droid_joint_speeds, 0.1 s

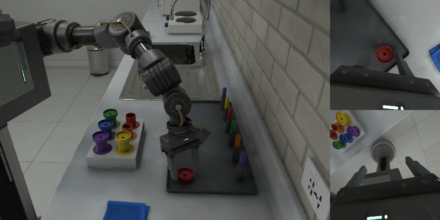R joints 146 22 -84 126 -74 57 -154, 296 -113 342, 0 0 -100, 0 -100 0, 110. L joints 102 0 -123 55 -57 23 117, 691 69 34, 17 -12 -98, -57 -82 0, 65. Torso joints 716. Base. Camera 909 -556 606, -35 80 -49, 92 40 -2

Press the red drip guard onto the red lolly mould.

[0.00, 0.00, 0.01, 0.01, 0.01, 0.00, 0.01, 0.00, -0.03, 0.01, 0.01, 0.03, 0.01, -0.05, 0.01, 0.77, 0.000, 0.000, 0.000, 0.00]
